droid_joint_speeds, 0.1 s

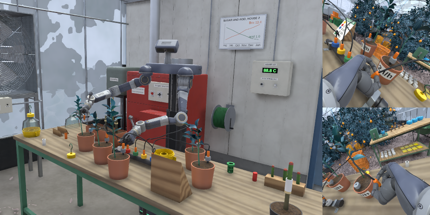R joints 52 67 -87 56 125 -31 4, 687 -249 193, 22 81 -54, 97 -26 0, 2, tips 18 34 106, 18 58 108, 6 46 62, -10 44 56, -22 42 51. L joints 20 33 -63 60 -49 -44 157, 699 128 93, 81 -38 -45, -48 -86 -14, 1, tips 17 -35 106, 20 -58 107, 6 -45 63, -11 -43 56, -22 -41 51. Torso joints 687. Base. Camera 1783 1368 624, -76 -62 -18, -64 77 3

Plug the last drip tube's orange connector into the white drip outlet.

[0.00, 0.00, 0.00, -0.01, 0.00, 0.00, 0.00, 1.00, 0.000, 0.000, 0.000, 0.000, 0.000, 0.000, 0.000, 0.000, 0.000, 0.000, 0.000, 0.000, 0.000, 0.000, 0.000, -0.01, 0.01, 0.00, -0.03, -0.01, 0.01, 0.02, 1.00, 0.000, 0.000, 0.000, 0.000, 0.000, 0.000, 0.000, 0.000, 0.000, 0.000, 0.000, 0.000, 0.000, 0.000, 0.000, 0.000, 0.000, 0.000, 0.00]
